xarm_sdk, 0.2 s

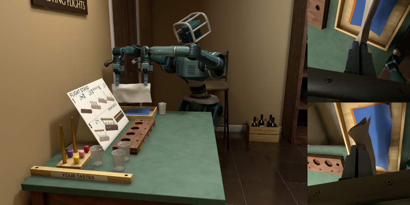R 647 -132 205, 24 20 -95, -73 -60 -31, 2. L 530 10 205, 25 19 -95, -72 -62 -31, 2. Base. Camera 1617 1198 488, -68 -70 -25, -71 70 -3
right.set_servo_cartesian([646.6, -132.2, 204.5, -162.0, -0.1, -50.5])
right.set_gripper_position(14)
left.set_servo_cartesian([530.0, 10.0, 205.2, -162.0, -0.9, -49.9])
left.set_gripper_position(14)
base.move(0.0, 0.0, 0.0)

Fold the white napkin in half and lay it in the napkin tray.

right.set_servo_cartesian([666.3, -122.4, 199.5, -158.1, -0.1, -52.0])
right.set_gripper_position(6)
left.set_servo_cartesian([553.6, 22.2, 200.4, -158.0, -0.9, -51.4])
left.set_gripper_position(4)
base.move(0.0, 0.1, 0.0)
